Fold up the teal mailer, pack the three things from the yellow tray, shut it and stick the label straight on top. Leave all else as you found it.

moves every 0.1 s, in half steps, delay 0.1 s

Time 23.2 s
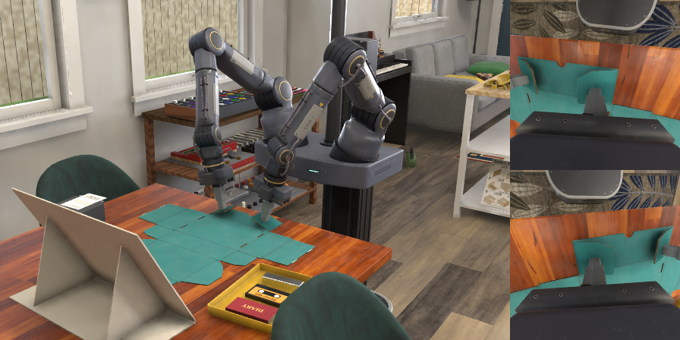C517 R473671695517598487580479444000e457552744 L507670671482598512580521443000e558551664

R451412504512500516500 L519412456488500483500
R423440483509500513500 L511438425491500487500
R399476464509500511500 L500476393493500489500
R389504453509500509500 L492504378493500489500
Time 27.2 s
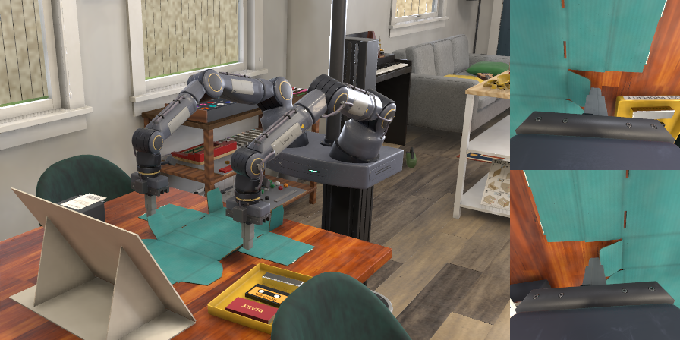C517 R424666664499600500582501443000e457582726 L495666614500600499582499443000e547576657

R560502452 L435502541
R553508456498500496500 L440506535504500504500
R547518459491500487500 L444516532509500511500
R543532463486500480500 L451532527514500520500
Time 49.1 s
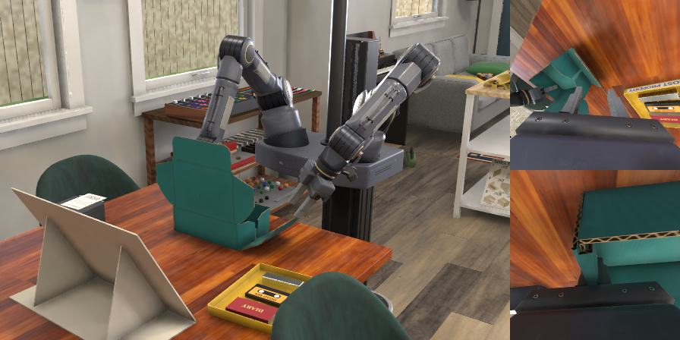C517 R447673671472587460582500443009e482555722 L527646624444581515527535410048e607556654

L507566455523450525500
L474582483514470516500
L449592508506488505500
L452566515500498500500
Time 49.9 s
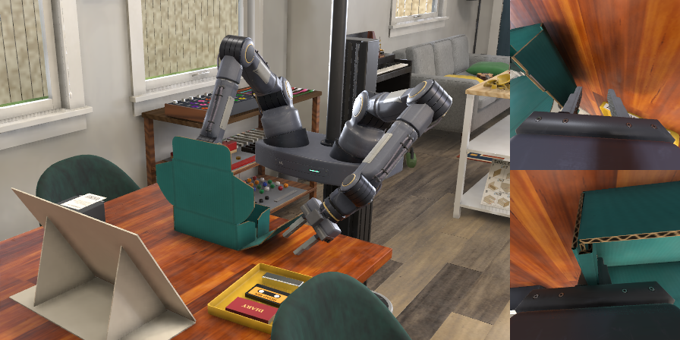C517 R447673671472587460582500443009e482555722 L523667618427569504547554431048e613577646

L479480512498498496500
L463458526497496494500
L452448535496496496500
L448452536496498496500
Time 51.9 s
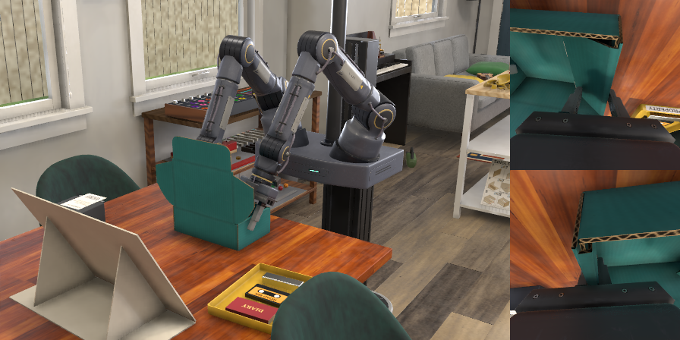C517 R447673671472588460582500443009e482555722 L491665641465587466579509439048e537548686

L501540494495496493492
L507528491498498498500
L511514489500500498477
L514506487
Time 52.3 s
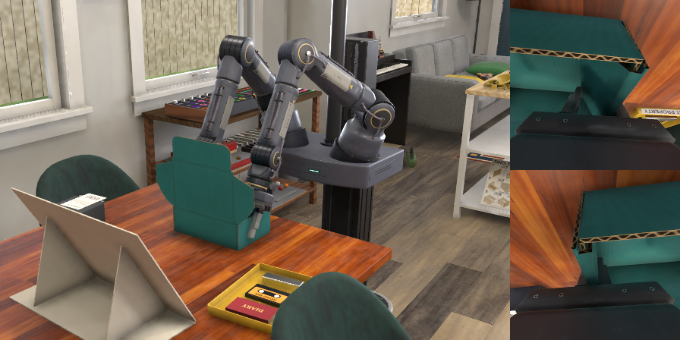C517 R447673671472588460582500443009e482555722 L491671641472587460582500443048e528554694

L511504489500500500465
L509502489
R498522498 L509502489500500498490
L503504492498500498490
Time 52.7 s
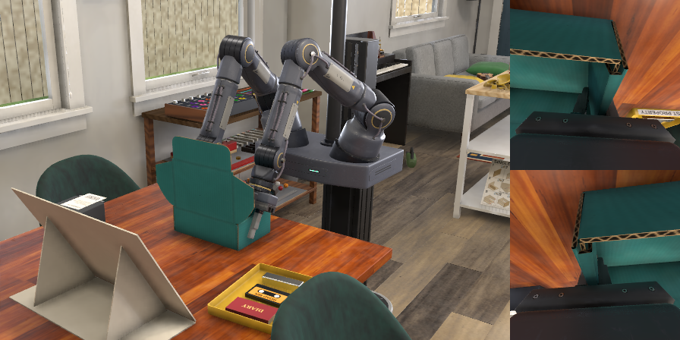C517 R447673671472588460582500443009e482555722 L493671639471587461582501443020e530553691

L501510494498500498492
L500520496498500498492
L500530496
L502536496
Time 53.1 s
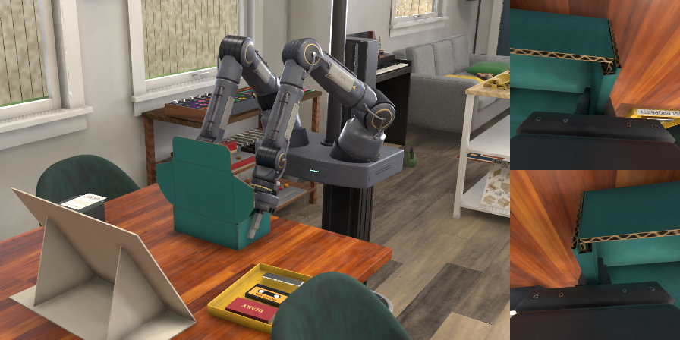C517 R447673671472588460582500443009e482555722 L494672639471587460582501443017e530554690

L503538494
L503540494
L503536494
L503528494
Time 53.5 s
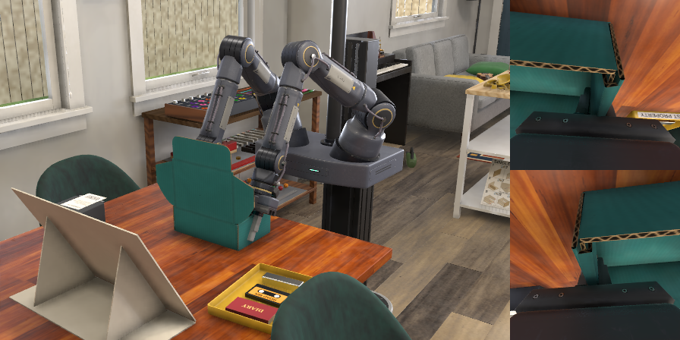C517 R447673671473588460582500443009e482555722 L494673639472588461582501443016e530555689

L503522494
hold
hold
hold
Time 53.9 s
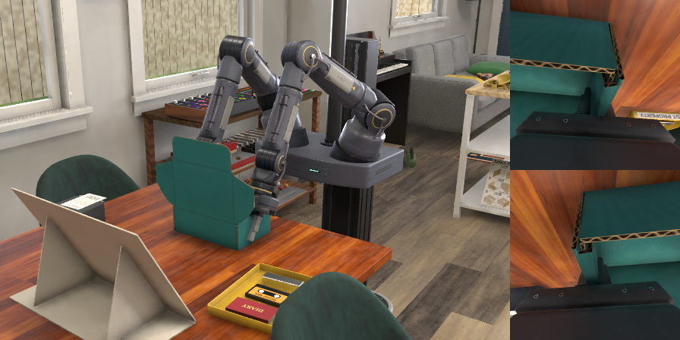C517 R447673671473588460582500443009e482555722 L494673639472588461583501444015e530555689

L498514496
L496508498498502498512
hold
hold
hold
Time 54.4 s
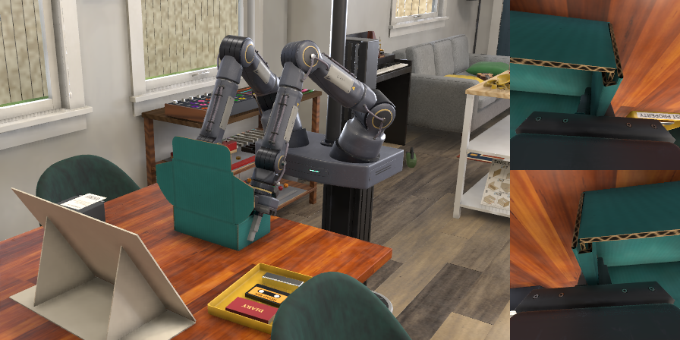C517 R447673671472588460582500443009e482555722 L494673639472588461583501444014e529555690

L494508499
hold
L494508499498500500500
L492502501
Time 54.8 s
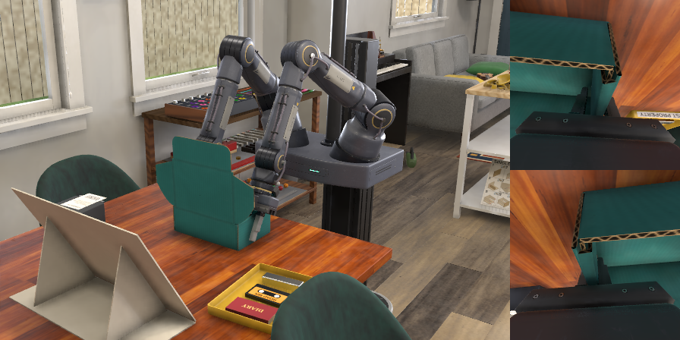C517 R447673671472588460582500443009e482555722 L494673639473588461582500443026e529555690

L490494501498500500487
L494494499
L501498494498500500473
L505500493
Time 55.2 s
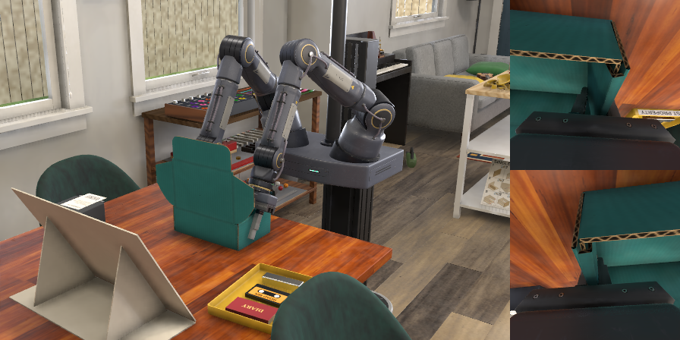C517 R447673671472588460582500443009e482555722 L493671639473588460582500443025e529554692

L501500494500500500500
L498500498
hold
hold
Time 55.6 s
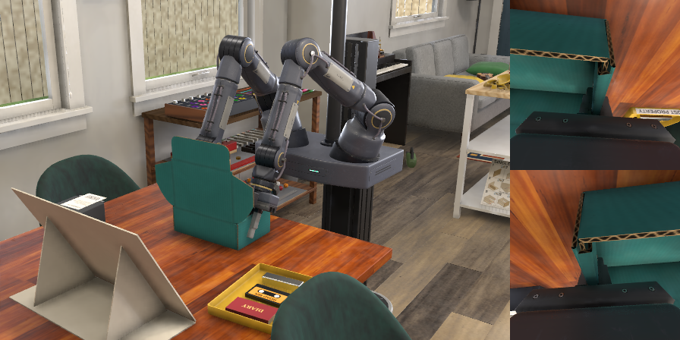C517 R447673671473588460582500443009e482555722 L494671638473588460582500443009e530553691

hold
L498514498
L498524498
L498532498
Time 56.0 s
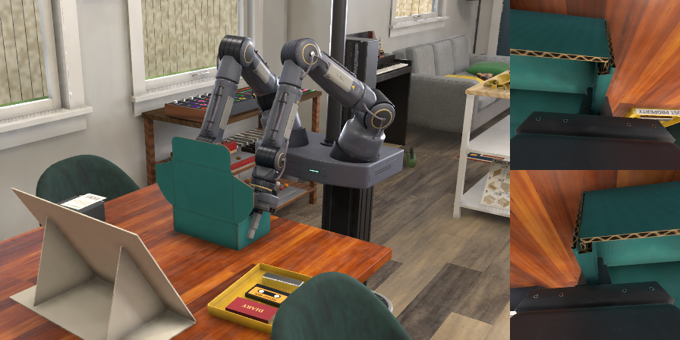C517 R447673671473588460582500443009e482555722 L494671638473588460582500443009e530554691

L498542498
L498550498
L498550498
L498538500
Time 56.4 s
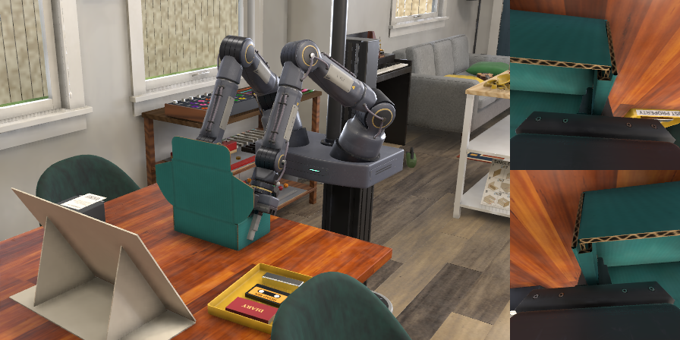C517 R447673671472588461582500443009e482555722 L494673638472587459582500443010e529555690

L500526500
L500524500
hold
hold
R502512498 L500514502
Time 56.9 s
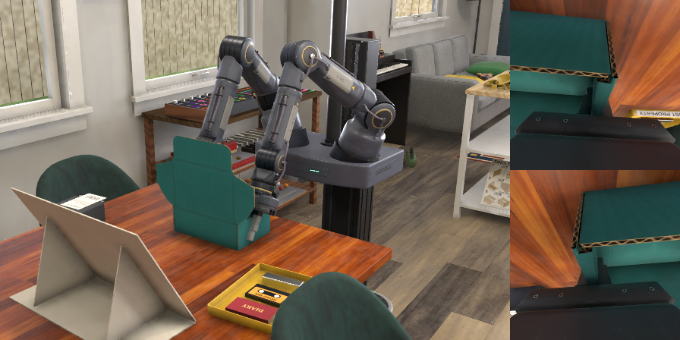C517 R447673671472588461582500443009e482555722 L494673638472587459582500443009e529555690

R504504500500500500519 L502506502502500500519
R504502500 L502504502
hold
hold
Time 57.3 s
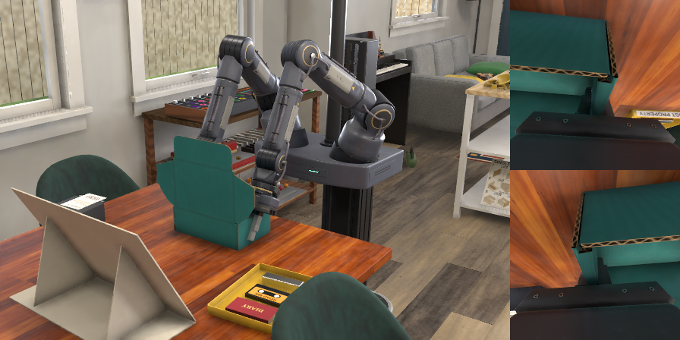C517 R447673671472588461582500443009e483554722 L494673639472587460582500443020e530554690

hold
hold
R500498500 L500496502502500498500
R511458513506500497500 L508458515507500495500
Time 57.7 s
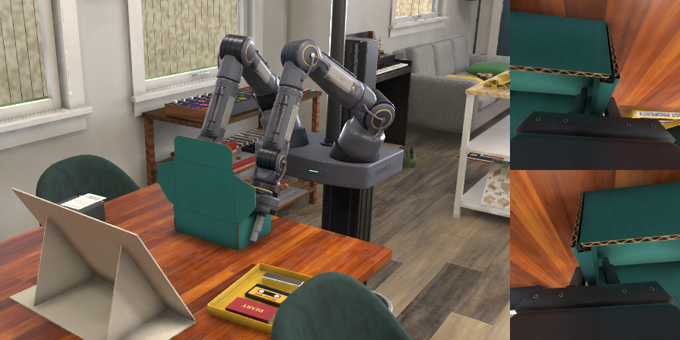C517 R447673671472588461582500443028e483554722 L494673639472587460582500443028e530554690

R519414530513500491512 L521416529513500489512
R520396551518500486500 L540398537518506486500
R512410570524500483500e507412595 L560410537522516480500
R499434595531500479500 L589434532527530473500
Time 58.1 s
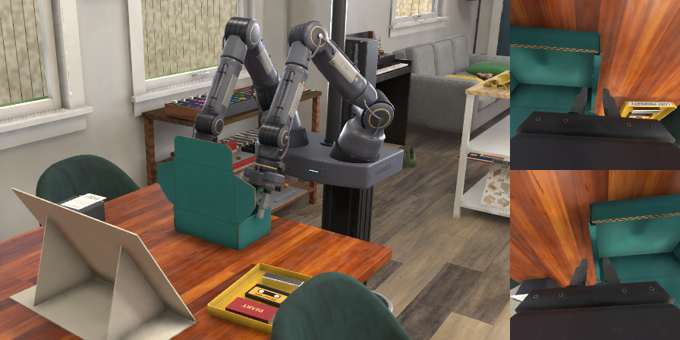C517 R451656680479593469582500443028e486542732 L501655645478593470580499440028e535542699

R489458612535500476500 L609458529530542469500
R484468623539500474500 L624468526530550465500
R482470619537500474500 L620472526530550467500
R487482579524500483500 L579484517521532478500
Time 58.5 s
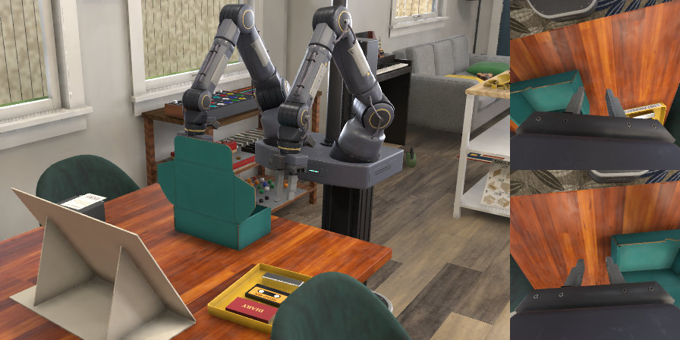C517 R449645703494600493582500443040e481532747 L523645652494600493559498419040e552531697

L530496505
R498504502
hold
hold
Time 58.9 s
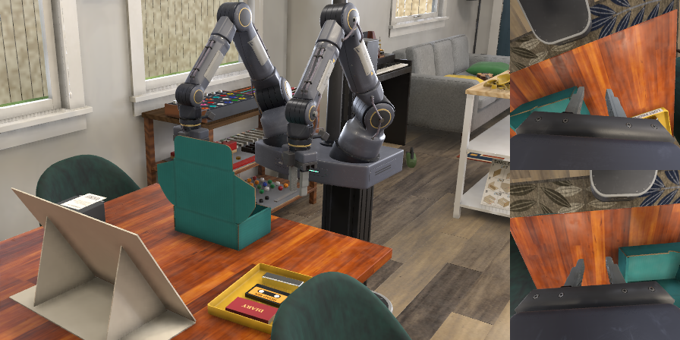C517 R449644710500600500582500443040e479531752 L530643654500600500551500414040e557529695

hold
R496504500 L500504496
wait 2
L500504498
hold
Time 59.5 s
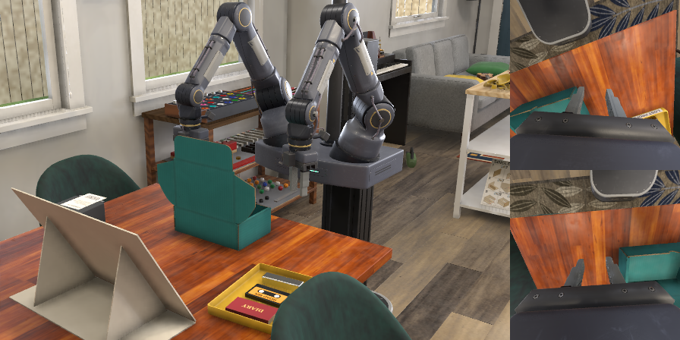C517 R448644710500600500582500443040e479531752 L530643654500600500551500414040e557529695

hold
B500501497
B500504489
B499509477
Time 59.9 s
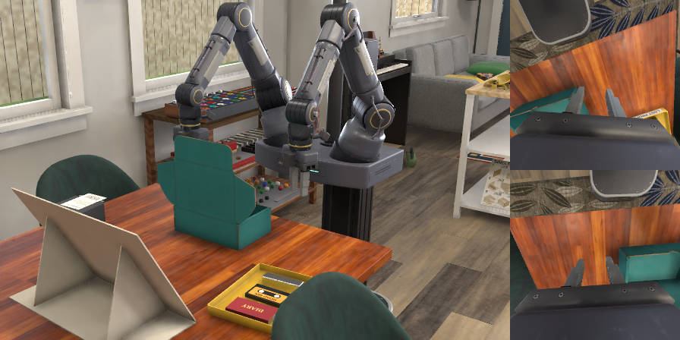C517 R448644711500600500582500443040e479531752 L530643654500600500551500414040e557529695

R498502498 L498504496 B498515464
B498520453
B499523444
B499526434
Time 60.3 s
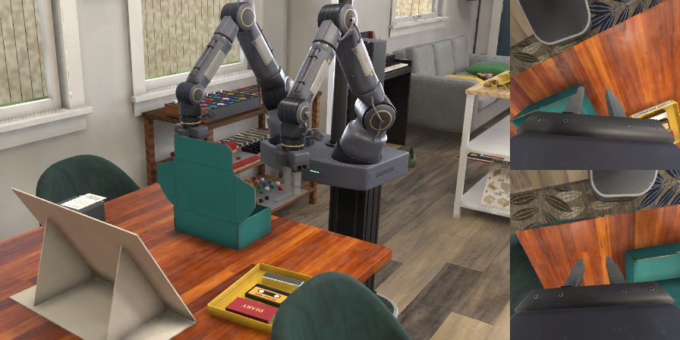C517 R448643719500600500576500435040e483531757 L524643654500600500542500409040e555529693

B499529427
B498531423
B498532420
B499532419
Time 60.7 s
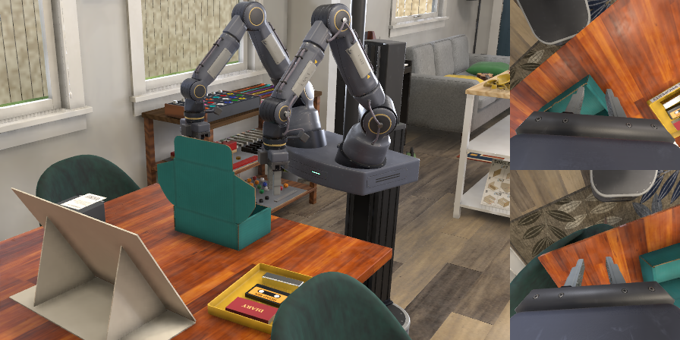C517 R450644735500600500562500421040e491531766 L511644657500600500523500403040e549529688

B499532421
B499530426
B498527432
B499524439
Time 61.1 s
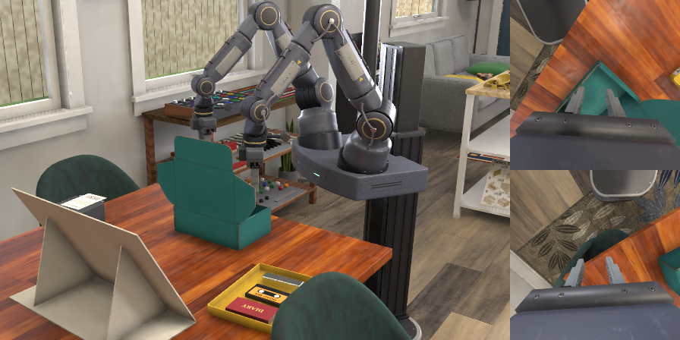C517 R456644754500600500542500409040e504531774 L498644663500600500500500400040e542529685

B501522446
B500518457
L501504494500500500500 B499513470
B498506484
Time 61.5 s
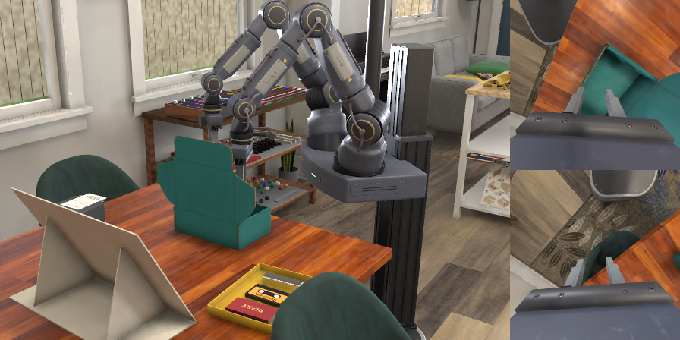C517 R462643765500600500527500404040e514530777 L489644669500600500484500401040e538528683

hold
hold
hold
L498504496
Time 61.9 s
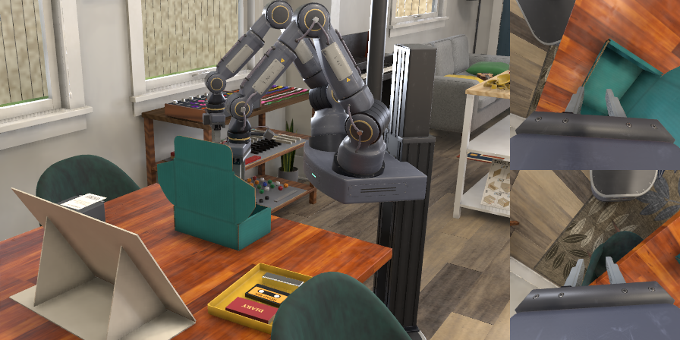C517 R464644768500600500524500403040e516530778 L488644671500600499481500402040e537528683

hold
hold
hold
L535506460500488500497
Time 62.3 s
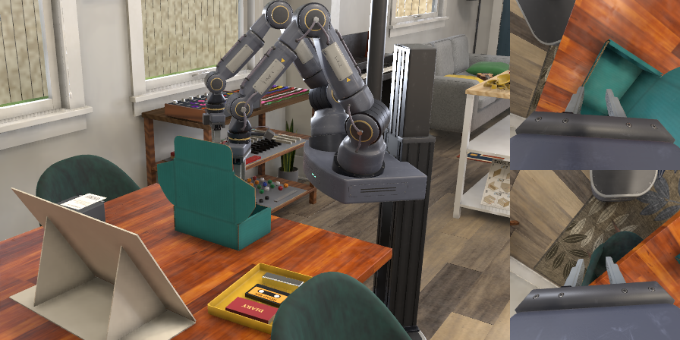C517 R464644767500600500524500403040e516530778 L488644670500600500481500402040e537528683

L571508422500478500500
L592510402502472500500
L590512404500472498500
L588512403500472498500
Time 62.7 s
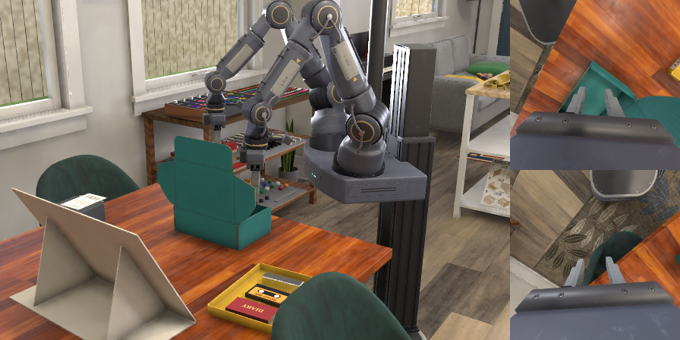C517 R464643767500600500524500403040e516530778 L503644656499600500497500400037e543525675

L586512403500472498500
L576514396500470500500e535494462
L563516388500476500500
L546520378498504498500
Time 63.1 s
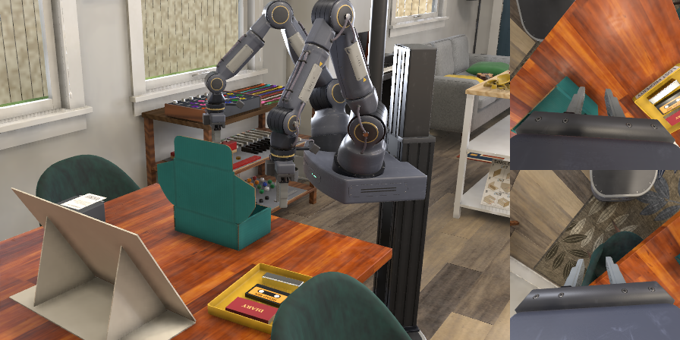C517 R464644767500600500524500403040e516530778 L520646635499600501517501402037e550524664

L529522372498536498500
L511526370498556500500
L499528369500560500500
L491528370500560500500
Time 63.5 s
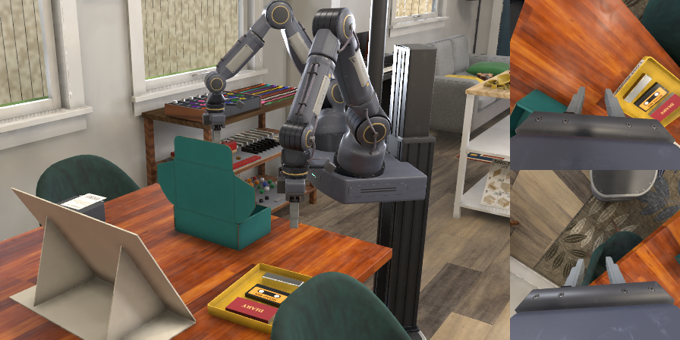C517 R464644767500600500524500403040e516530778 L525650609500600500491500400037e549530649

L485532371498556500500
L473546384498544500500e473560440
L465558399500530500500e466568446
L475544439500516500500
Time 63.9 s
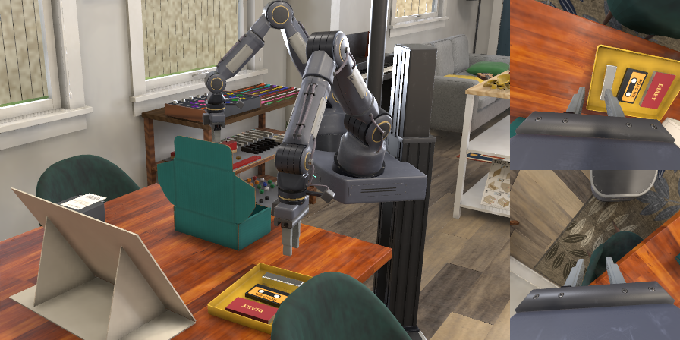C517 R464643767500600500524500403040e516530778 L521658584500600501457501410037e544543633

hold
L496502498
hold
L498508496
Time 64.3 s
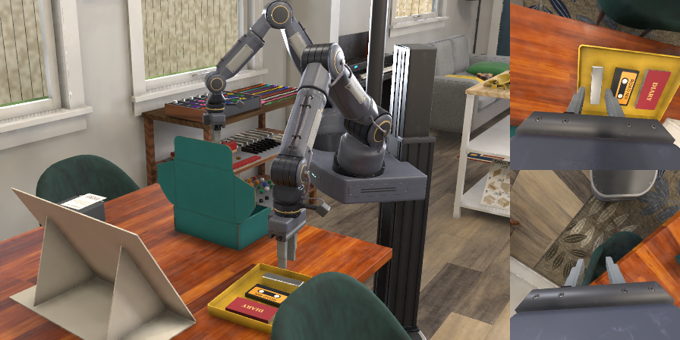C517 R464644768500600500524500403040e516530778 L520661579500600500453500412037e541550628

L501530492500498500500
L503552490
L503562492
L500556496
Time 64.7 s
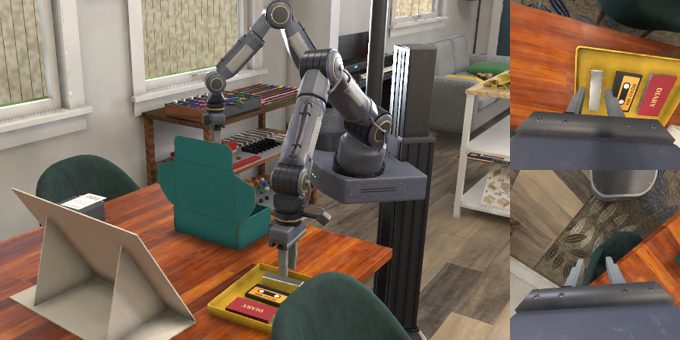C517 R464644767500600500524500403040e516530778 L520668578500600500453500411037e540553626

L498544498
L498532498498500500483
L498518498
hold
